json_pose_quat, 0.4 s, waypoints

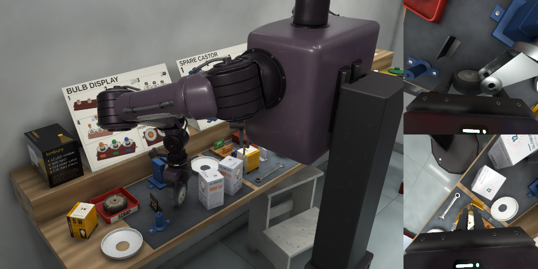R 353 -190 155, 0 -1 -100, 75 66 0, 12. L 424 69 40, 0 0 -100, 34 -94 0, 78. Base. Camera -343 743 810, 62 -63 -47, -72 -69 -1
{"right": {"position": [0.353, -0.190, 0.155], "rotation": [0.004, 0.413, 0.911, -0.003], "gripper": 0.012}, "left": {"position": [0.424, 0.069, 0.040], "rotation": [0.001, -0.985, -0.173, -0.002], "gripper": 0.078}, "base": [0.000, 0.000, 0.000]}

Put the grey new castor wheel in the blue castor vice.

{"right": {"gripper": 0.000}, "left": {"position": [0.415, 0.074, 0.050], "rotation": [0.004, -0.988, -0.155, 0.008], "gripper": 0.077}}
